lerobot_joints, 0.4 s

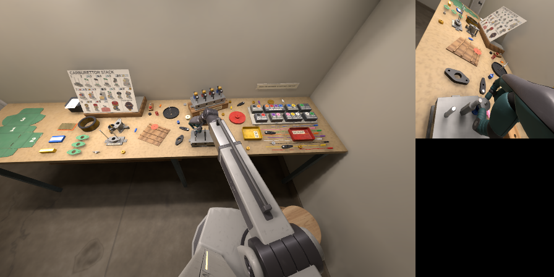R joints -37 83 138 26 -55 -45, 557 477 930, -2 0 -100, 31 95 -1, 5, tips 19 29 104, 18 65 105, 7 32 69, -8 29 64, -17 31 57. Torso joints 709. Base. Camera 22 197 1678, 54 19 -82, 34 -94 0
{"j1.pos": -36.6, "j2.pos": 82.8, "j3.pos": 137.7, "j4.pos": 25.9, "j5.pos": -54.9, "j6.pos": -45.0, "grip.pos": 5, "thumb_x.pos": 18.9, "thumb_y.pos": 29.1, "thumb_z.pos": 104.1, "index_x.pos": 18.2, "index_y.pos": 65.2, "index_z.pos": 104.9, "middle_x.pos": 6.9, "middle_y.pos": 32.3, "middle_z.pos": 69.3, "ring_x.pos": -7.7, "ring_y.pos": 28.9, "ring_z.pos": 64.2, "little_x.pos": -17.0, "little_y.pos": 30.9, "little_z.pos": 56.7, "t1.pos": 708.9, "forward.pos": 0.0, "left.pos": 0.0, "turn_left.pos": 0.0}

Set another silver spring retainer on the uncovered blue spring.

{"j1.pos": -36.7, "j2.pos": 82.8, "j3.pos": 138.0, "j4.pos": 25.9, "j5.pos": -54.8, "j6.pos": -45.0, "grip.pos": 4, "thumb_x.pos": 19.0, "thumb_y.pos": 29.1, "thumb_z.pos": 104.1, "index_x.pos": 18.1, "index_y.pos": 65.3, "index_z.pos": 104.9, "middle_x.pos": 6.9, "middle_y.pos": 32.3, "middle_z.pos": 69.3, "ring_x.pos": -7.7, "ring_y.pos": 29.4, "ring_z.pos": 63.7, "little_x.pos": -16.5, "little_y.pos": 30.9, "little_z.pos": 57.4, "t1.pos": 708.9, "forward.pos": 0.0, "left.pos": 0.0, "turn_left.pos": 0.0}
